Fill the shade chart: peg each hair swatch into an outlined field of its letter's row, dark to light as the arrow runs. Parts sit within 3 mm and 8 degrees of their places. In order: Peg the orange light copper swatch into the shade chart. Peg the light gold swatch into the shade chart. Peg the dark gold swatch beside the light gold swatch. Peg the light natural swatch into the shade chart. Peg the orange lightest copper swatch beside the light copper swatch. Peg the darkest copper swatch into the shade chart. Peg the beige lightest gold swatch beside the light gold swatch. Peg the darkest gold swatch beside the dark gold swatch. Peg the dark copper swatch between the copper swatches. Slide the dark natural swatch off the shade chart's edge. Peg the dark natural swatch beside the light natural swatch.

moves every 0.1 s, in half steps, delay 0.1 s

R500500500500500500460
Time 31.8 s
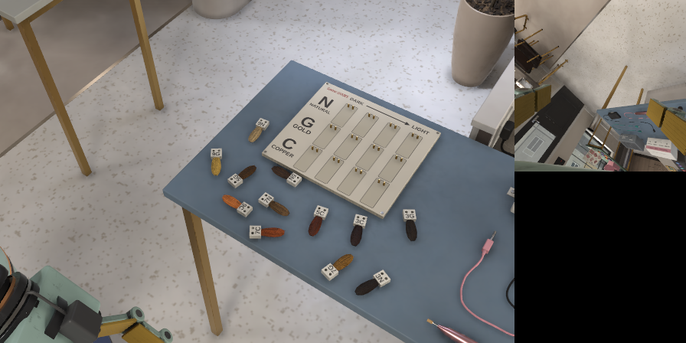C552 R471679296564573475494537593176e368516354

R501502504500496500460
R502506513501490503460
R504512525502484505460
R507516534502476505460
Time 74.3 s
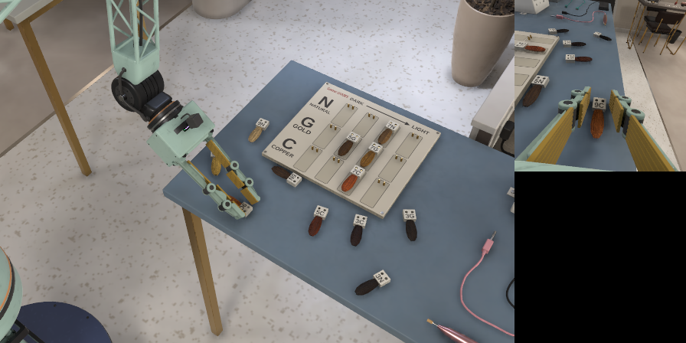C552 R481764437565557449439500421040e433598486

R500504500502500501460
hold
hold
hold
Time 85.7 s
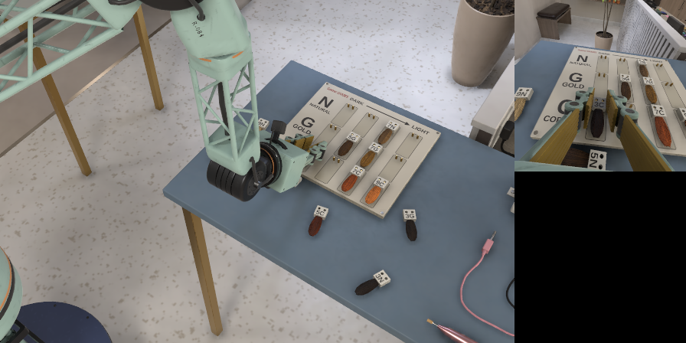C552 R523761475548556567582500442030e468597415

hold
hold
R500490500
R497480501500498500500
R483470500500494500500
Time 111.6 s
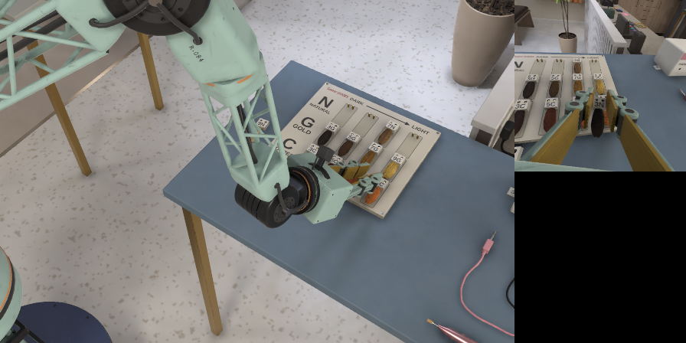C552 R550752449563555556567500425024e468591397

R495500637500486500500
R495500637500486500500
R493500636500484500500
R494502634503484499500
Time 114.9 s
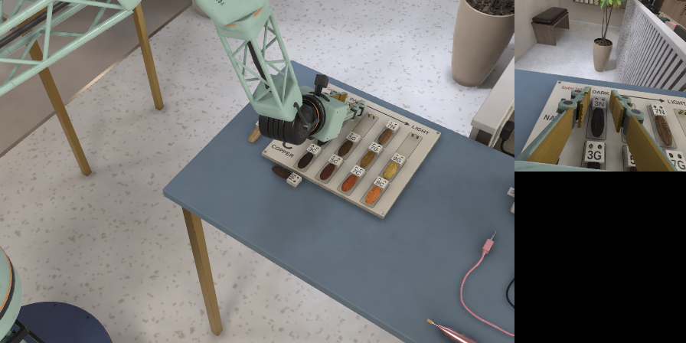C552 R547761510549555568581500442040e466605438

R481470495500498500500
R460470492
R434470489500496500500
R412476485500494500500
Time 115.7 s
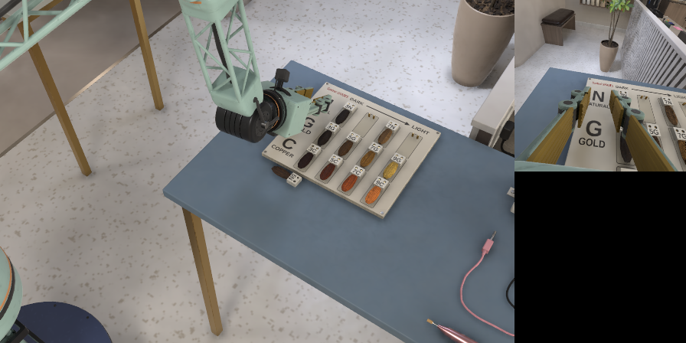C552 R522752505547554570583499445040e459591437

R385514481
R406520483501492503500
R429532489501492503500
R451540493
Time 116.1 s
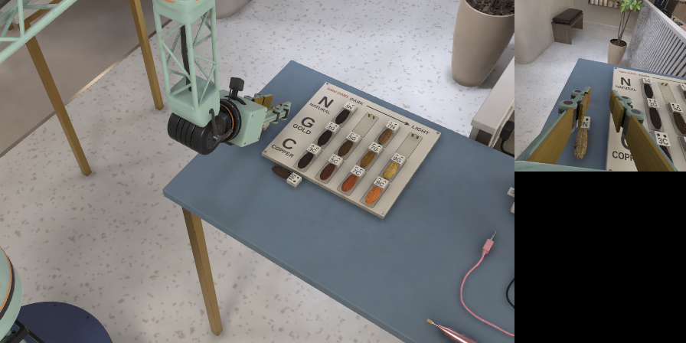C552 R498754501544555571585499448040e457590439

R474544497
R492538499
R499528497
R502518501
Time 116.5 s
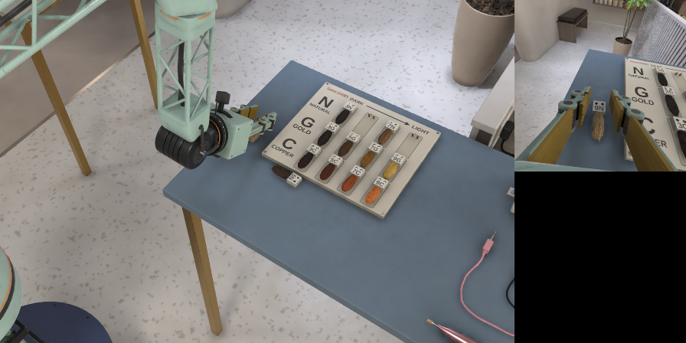C552 R491762500542555572586500449040e461598441

R500508500
hold
hold
hold
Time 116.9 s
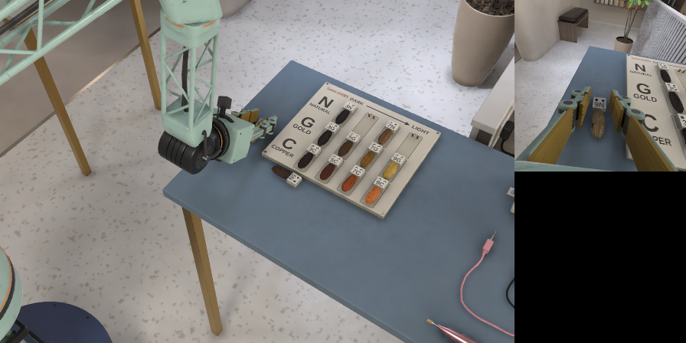C552 R492764500542555573587500450040e463600441

R500500500500500500460
hold
hold
hold
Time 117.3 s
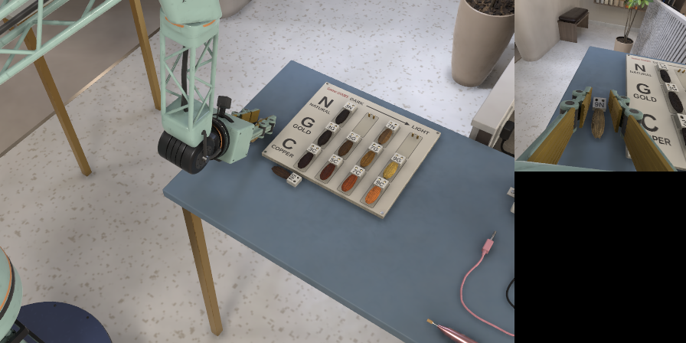C552 R492764500542555573587500450026e463600441

hold
hold
hold
R500488500
R503476499
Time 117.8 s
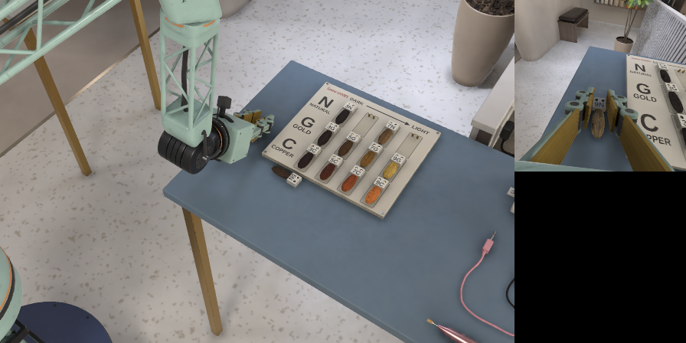C552 R491764500542555573587500450024e463600441

R516464497
R536458494
R561460490500500500500
R580466485500502500500
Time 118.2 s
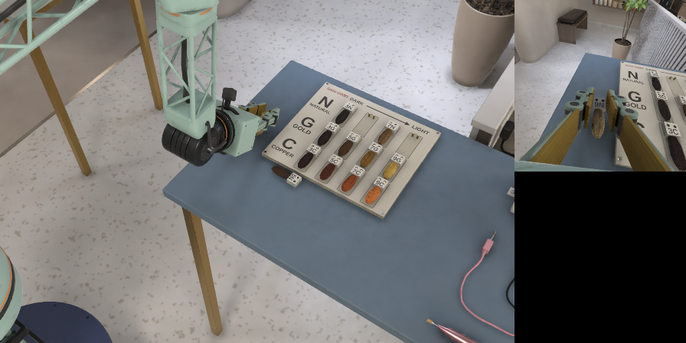C552 R496757499542554573586500450024e460594438

R602476484
R614484480500504500500
R620492480
R620498480498506499500
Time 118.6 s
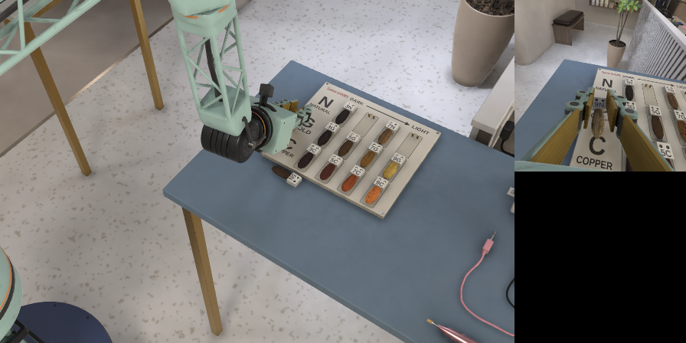C552 R518752495542554572586501449024e461590429

R620500480499508497500
R621498478
R620498480499508497500
R620500480
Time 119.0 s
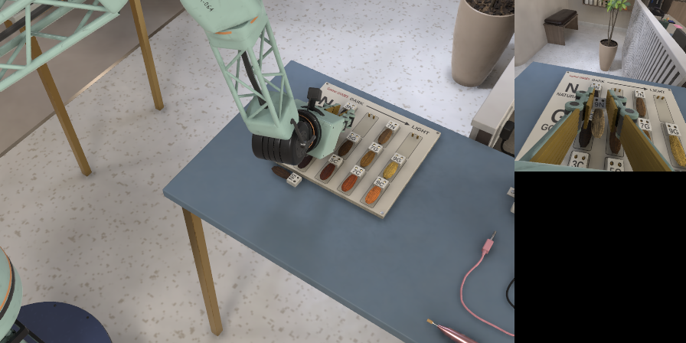C552 R543752491544555571585501447024e466594422

R620502480499508497500
R619504482
R607506482501508496500
R592508487501508496500
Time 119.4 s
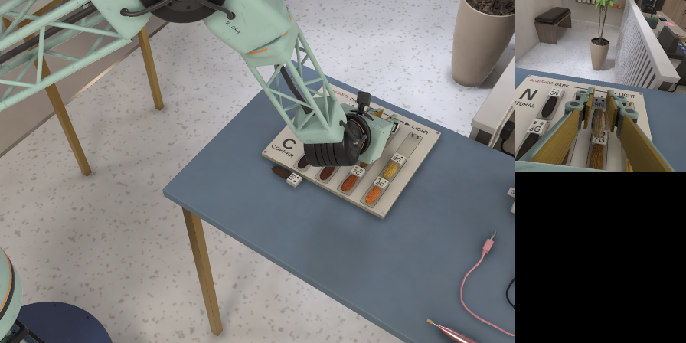C552 R568753487545556570584501446024e471602417

R572508488
R556508493
R538506495
R522504499501504498500
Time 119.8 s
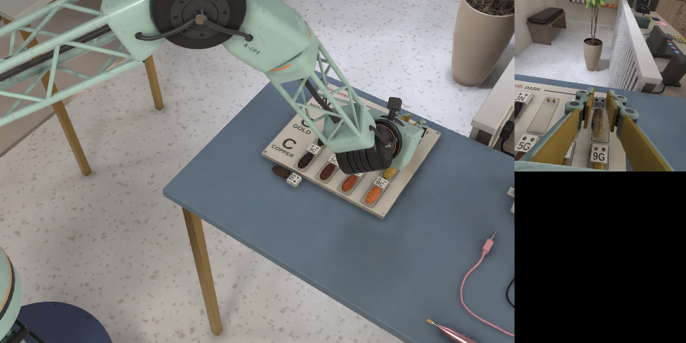C552 R582754484547555569583501444024e475611414

R508502501
hold
hold
hold
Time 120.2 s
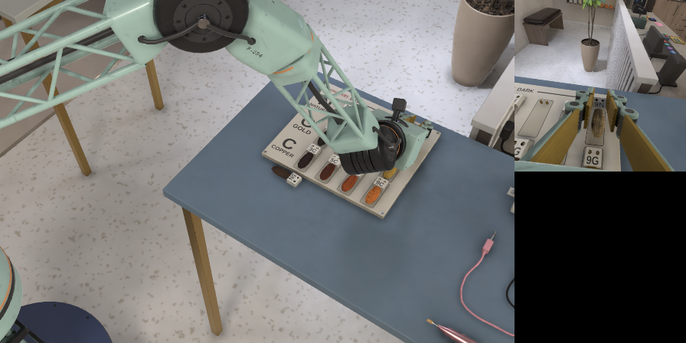C552 R584755484548554569582500443024e476612414

R500510500
R500518500
R500520500
R500516500
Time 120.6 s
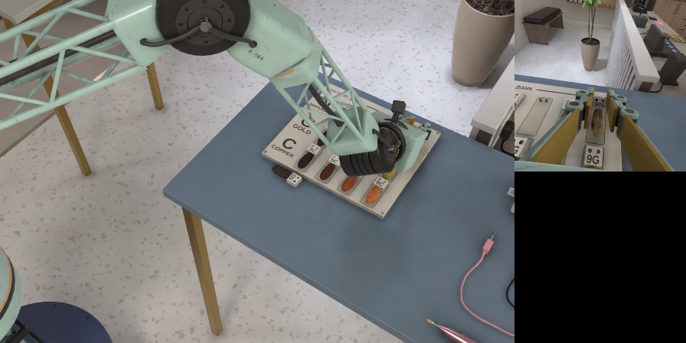C552 R584757484548555569582500443024e476614414

R500512500
R500514500
R500514500
R500516500
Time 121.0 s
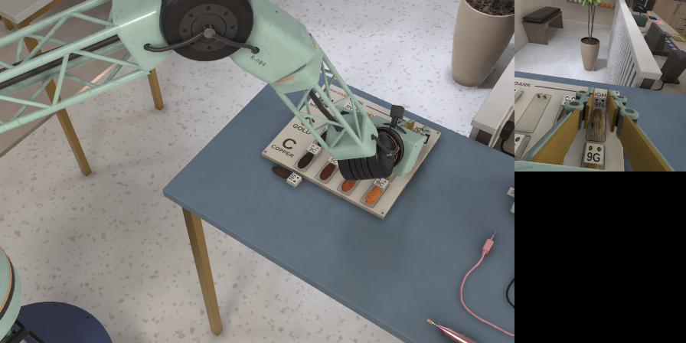C552 R584760484548554569582500443024e477616414

hold
R500504500
hold
hold
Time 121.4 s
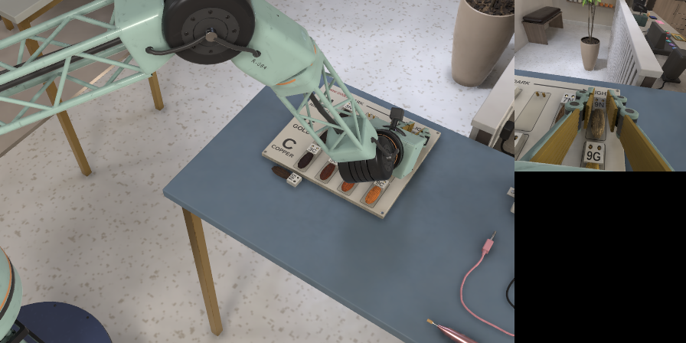C552 R584761484548555569582500443024e478618414

R500504500500500500512
hold
hold
hold
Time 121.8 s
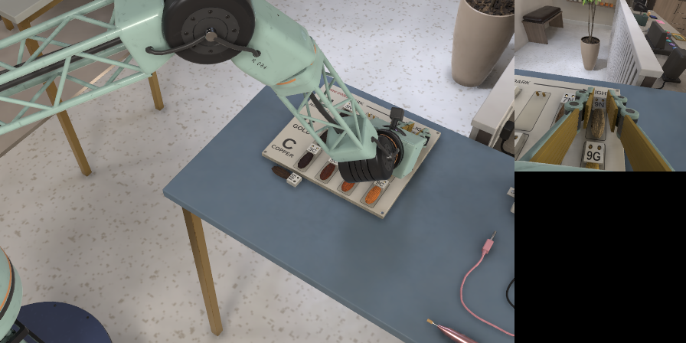C552 R584762484548555569582500443037e478618414

hold
hold
R500494500500500500503
R500486500
R494476498500504500500
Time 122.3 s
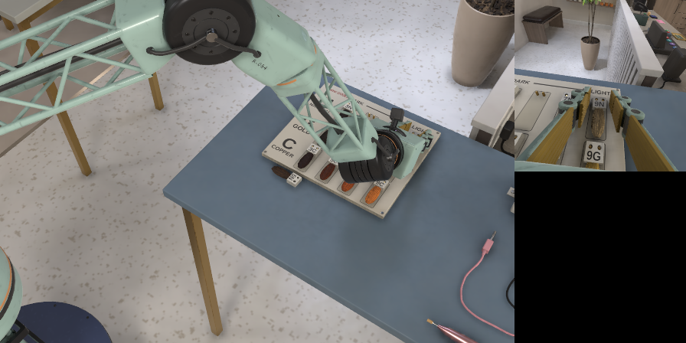C552 R584761484548555569582500443040e478618414

R489468496500508500500
R479466494500514500500
R469470491500520500500
R457478489500526500500
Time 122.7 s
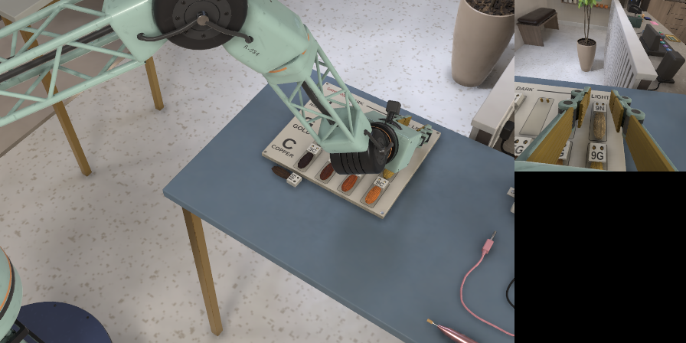C552 R582755483552554566579500438040e475611415

R450484486498530499500
R446492484497534501500
R445500482497534501500
R445502482497536501500
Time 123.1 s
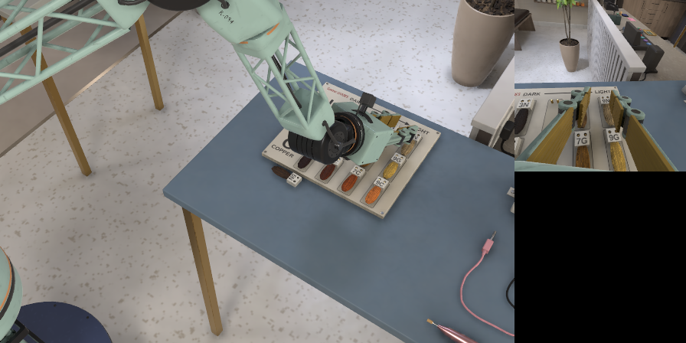C552 R572752480564554555565500424040e468600422

R445504482497536501500
R444502484498536499500
R445502482498536499500
R445502482497538501500
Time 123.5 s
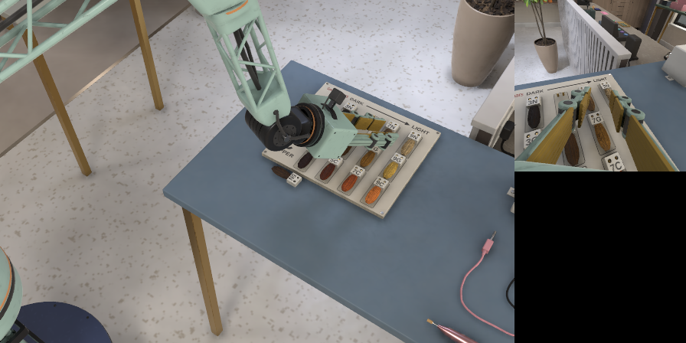C552 R560752476575554538545501411040e462594433

R445500482497538501500
R445500482498538499500
R445502482496540499500
R445502482496540501500
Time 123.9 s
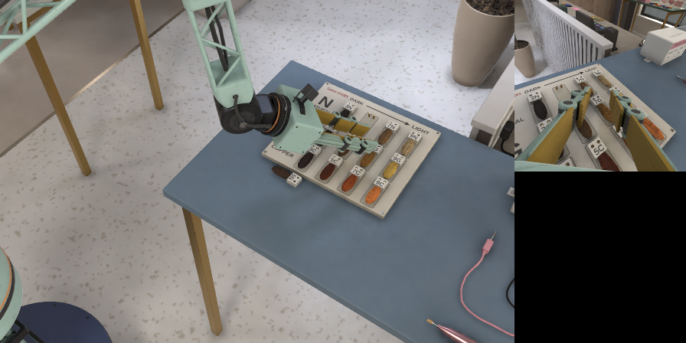C552 R549752472582554519522502402040e456591445

R442502483496540501500
R443502481496540499500
R444502484496540499500
R445502482497540501500
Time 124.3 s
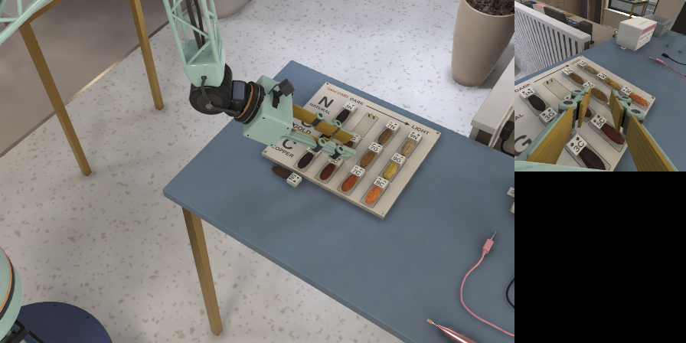C552 R537752468584555498497501400040e448590459

R443500481497538501500
R442500483496538501470
R442500483496540499500
R444502484496540499500
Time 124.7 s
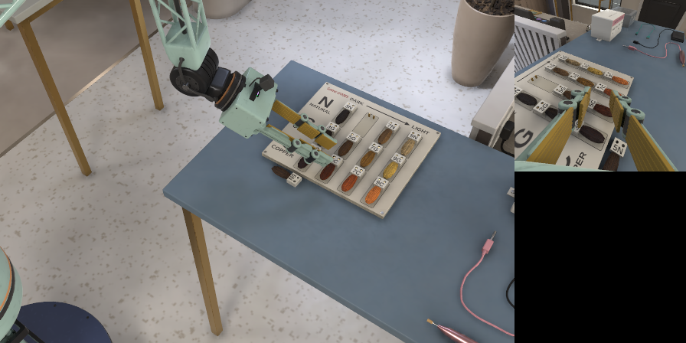C552 R526752464581555478473501404040e440589470

R445504482497538501500
R446510484497536501500
R454516485497532501500
R465524491497526501500
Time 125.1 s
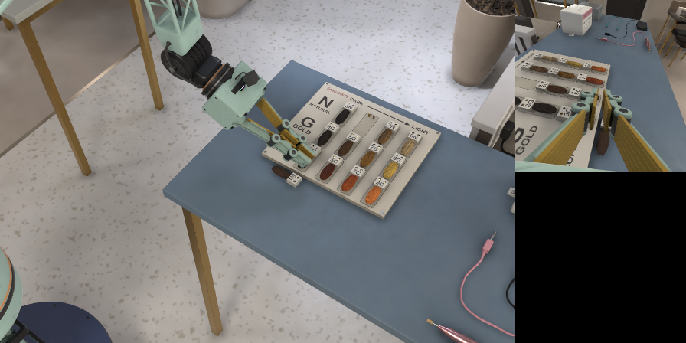C552 R514752460573555459450501413010e434591479

R475530493497518501500
R484534496498512499500
R494534498
R500528500
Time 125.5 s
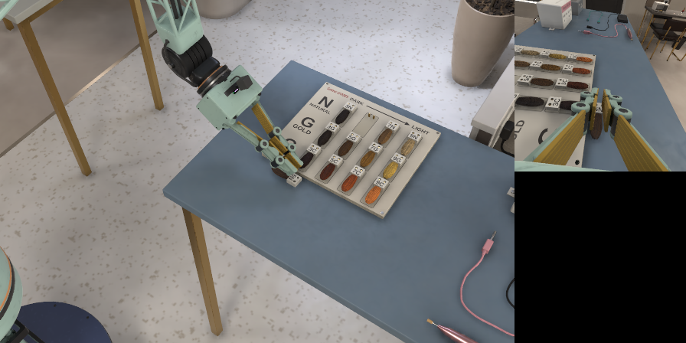C552 R508758459567554449439500421010e433597485

R500520500
R500512500
R499506497
R496506494
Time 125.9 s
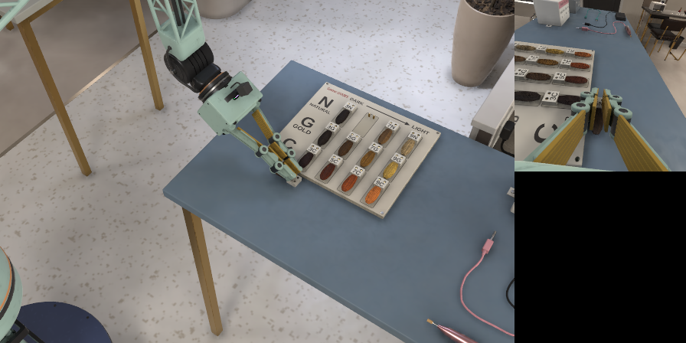C552 R508762459566553448438500422010e435601487

R491504488
R488504485501500503500
R489504483
R490500486
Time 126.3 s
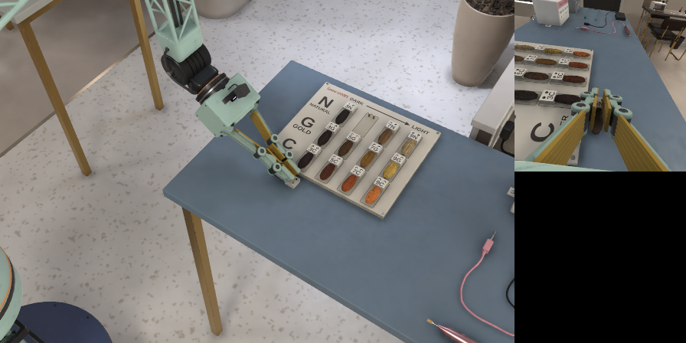C552 R507762457566554448438500421010e435601486

R496492492
R502484494
R504478495
R506478496499500502524
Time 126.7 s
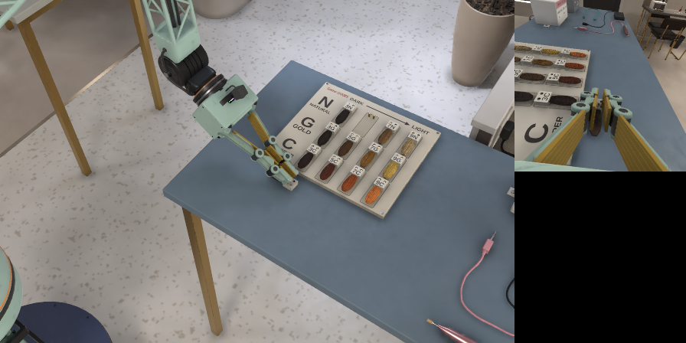C552 R506761455566554448438500421010e434599485

R508478496500500500500
R505482498
hold
hold
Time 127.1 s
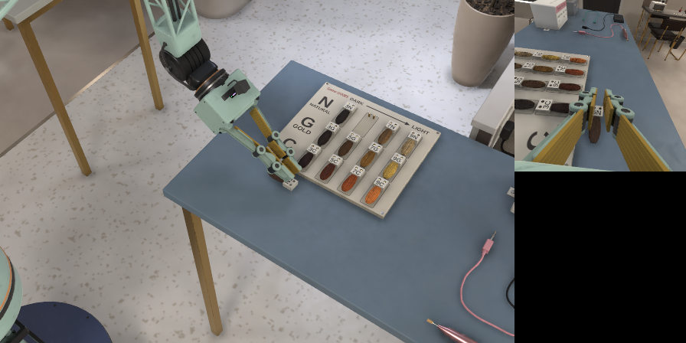C552 R507756455566555448438500421021e434594483

hold
hold
hold
hold
R501510503
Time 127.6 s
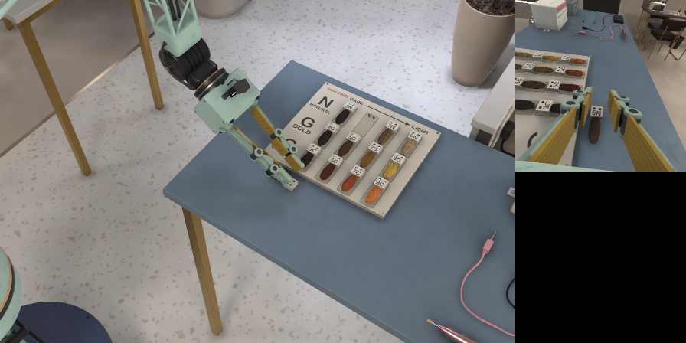C552 R507756455566554448438500421034e434594483

R502520505
R501532504
R499536502
R499530502500500500500
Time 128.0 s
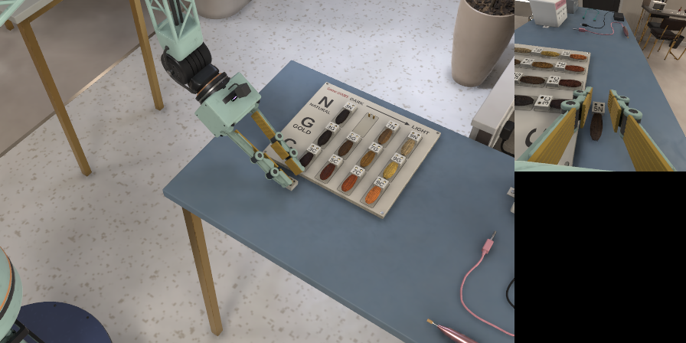C552 R507762455566554448438500421034e435600485

R502520501
hold
R500502500
hold
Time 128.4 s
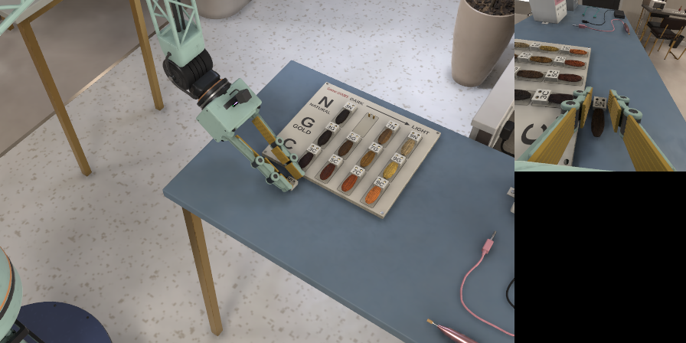C552 R507764455566554448438500422034e436602486

hold
R500500500500500500466
hold
hold
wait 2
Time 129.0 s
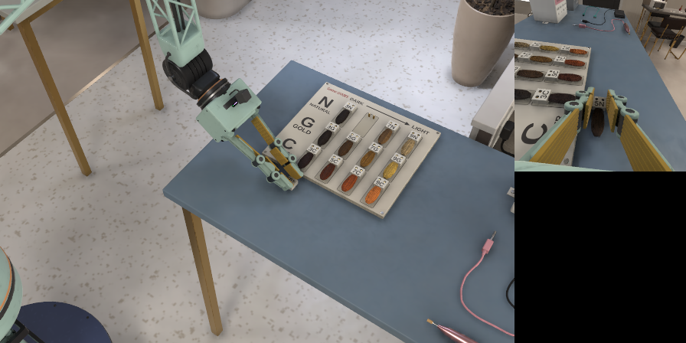C552 R507764455566554448438500422025e436602486

hold
R500498500
R500488500
R500474500
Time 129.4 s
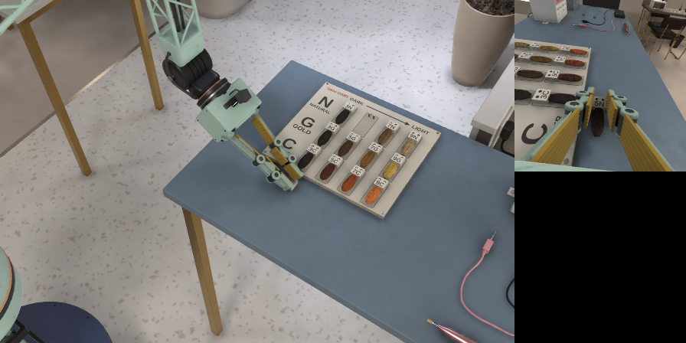C552 R507764455566554448438500421024e436602486

R506462507500494500500
R515458512500488500500
R527462520500480500500
R535468528500472500500
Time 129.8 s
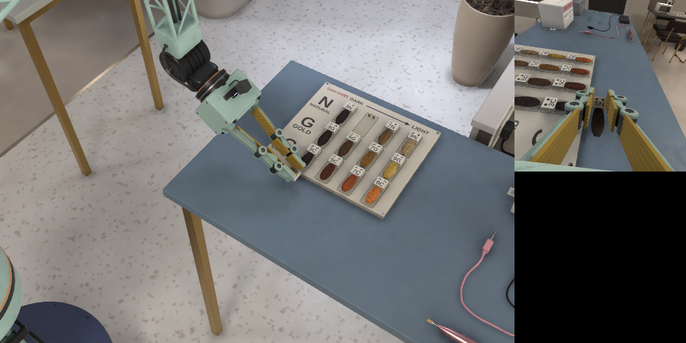C552 R509756457569554452443500418024e434596483

R541478534500464500500
R547484541501458498500
R548492543503454499500
R550498544503452499500
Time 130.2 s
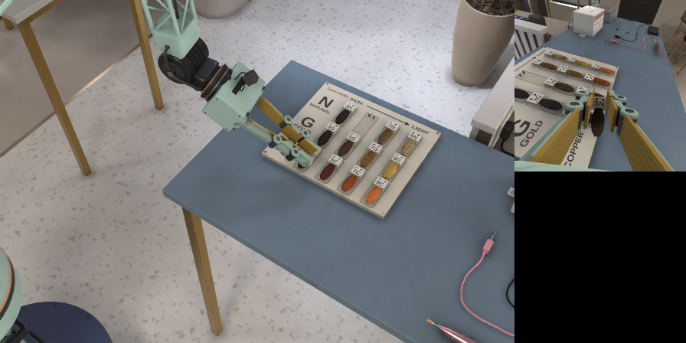C552 R518752465578554470465499406024e435590478

R548502543502452501500
R548502543504452501500
R550502544504452501500
R550500544504452499500
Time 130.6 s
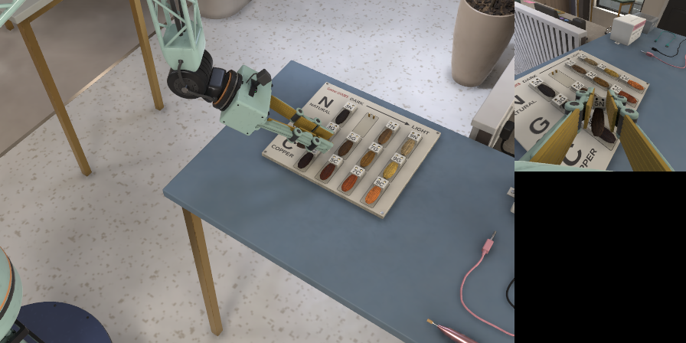C552 R528752474584554494494498400024e441589469

R548500543504450499500
R548500543504450501500
R548502543504450501500
R548502543504450501500
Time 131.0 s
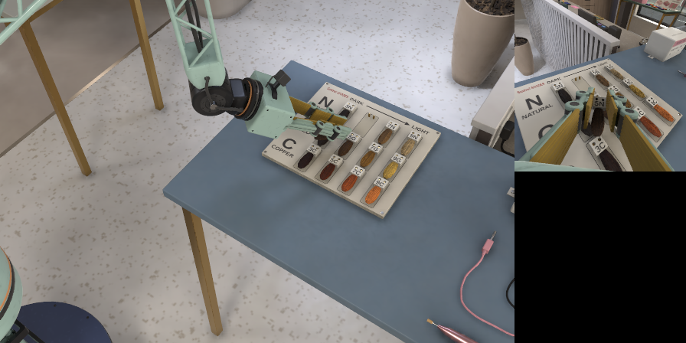C552 R538752483581555520525498403024e449590457

R549500541504450501500
R547500541506450502500
R547504541505450504500
R547504541504452501500
